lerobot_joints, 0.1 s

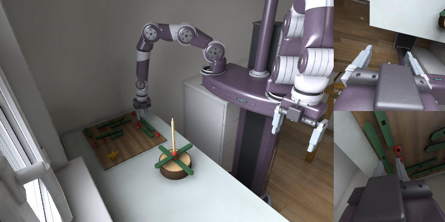R joints 38 57 15 97 3 5 -119, 379 -439 845, 8 -6 -99, 98 -20 10, 35. L joints 36 -2 17 125 0 40 -35, 282 346 1121, 0 0 -100, 0 -100 0, 94. Torso joints 803. Base. Camera 842 544 1529, -47 -71 -52, -81 58 -6
{"right_j1.pos": 38.2, "right_j2.pos": 57.4, "right_j3.pos": 14.6, "right_j4.pos": 97.2, "right_j5.pos": 2.6, "right_j6.pos": 4.6, "right_j7.pos": -119.4, "right_grip.pos": 38, "left_j1.pos": 35.5, "left_j2.pos": -2.0, "left_j3.pos": 17.2, "left_j4.pos": 124.6, "left_j5.pos": 0.0, "left_j6.pos": 39.9, "left_j7.pos": -35.5, "left_grip.pos": 100, "t1.pos": 803.0, "forward.pos": 0.0, "left.pos": 0.0, "turn_left.pos": 0.0}

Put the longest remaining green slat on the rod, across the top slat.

{"right_j1.pos": 40.5, "right_j2.pos": 59.2, "right_j3.pos": 13.6, "right_j4.pos": 94.4, "right_j5.pos": 1.9, "right_j6.pos": 8.3, "right_j7.pos": -123.9, "right_grip.pos": 38, "left_j1.pos": 35.5, "left_j2.pos": -2.0, "left_j3.pos": 17.2, "left_j4.pos": 124.6, "left_j5.pos": -0.1, "left_j6.pos": 39.9, "left_j7.pos": -35.4, "left_grip.pos": 100, "t1.pos": 803.0, "forward.pos": 0.1, "left.pos": 0.2, "turn_left.pos": 0.0}
